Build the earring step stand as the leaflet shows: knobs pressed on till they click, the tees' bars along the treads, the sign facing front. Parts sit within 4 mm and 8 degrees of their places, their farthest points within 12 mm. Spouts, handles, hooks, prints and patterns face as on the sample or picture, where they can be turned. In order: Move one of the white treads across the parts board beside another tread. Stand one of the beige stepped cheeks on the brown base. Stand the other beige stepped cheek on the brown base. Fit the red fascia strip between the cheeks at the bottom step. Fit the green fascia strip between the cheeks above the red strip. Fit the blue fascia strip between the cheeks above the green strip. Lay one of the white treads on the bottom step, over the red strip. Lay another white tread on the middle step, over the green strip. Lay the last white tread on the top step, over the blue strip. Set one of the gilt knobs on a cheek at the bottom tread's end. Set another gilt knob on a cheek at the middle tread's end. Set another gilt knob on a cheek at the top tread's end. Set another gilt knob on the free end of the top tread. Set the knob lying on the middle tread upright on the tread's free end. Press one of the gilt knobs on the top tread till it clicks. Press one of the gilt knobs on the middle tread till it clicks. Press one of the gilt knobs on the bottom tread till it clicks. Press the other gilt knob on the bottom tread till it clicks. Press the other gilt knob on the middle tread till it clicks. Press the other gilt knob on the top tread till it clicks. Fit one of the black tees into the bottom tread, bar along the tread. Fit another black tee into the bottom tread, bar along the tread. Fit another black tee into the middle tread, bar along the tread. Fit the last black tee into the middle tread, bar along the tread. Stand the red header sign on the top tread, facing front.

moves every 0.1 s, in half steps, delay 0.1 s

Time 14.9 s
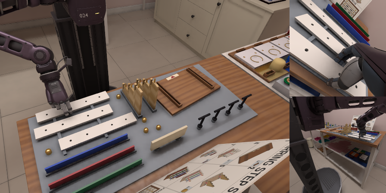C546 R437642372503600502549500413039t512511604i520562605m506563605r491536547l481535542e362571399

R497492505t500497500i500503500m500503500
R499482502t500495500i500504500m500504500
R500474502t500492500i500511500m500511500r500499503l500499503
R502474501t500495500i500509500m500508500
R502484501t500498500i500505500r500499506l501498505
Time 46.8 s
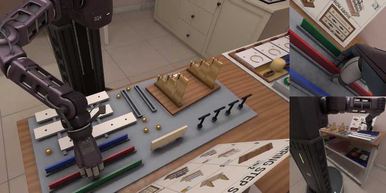C546 R474640317500600500549500413020t513523604i518555606m503555605r490557603l477558592e408577373

hold
Rt500506500i500494500m500494500r500494500
Rt501509500i500492500m500491500r500491500
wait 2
Rt500502500m500499500
Rt500502500i500499500
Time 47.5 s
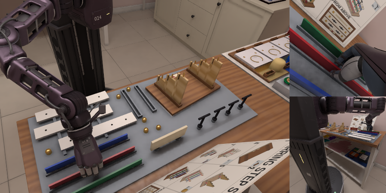C546 R474640317500600500549500413004t513531605i518547606m503547605r490548603l477558592e408577373

Rt499503500
Rt499504499
hold
Rt499504498i500499499
Rt499504498m501498499r500499499
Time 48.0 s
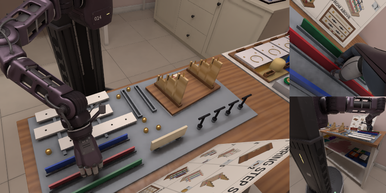C546 R474640317500600500549500413003t513532605i518547606m503547606r490548603l477558592e408577373

Ri500498499
R501494504m500497499r500498499
R501478504i500497499
R504456507t499503499m499497499r499498499
R518438529
R534428553
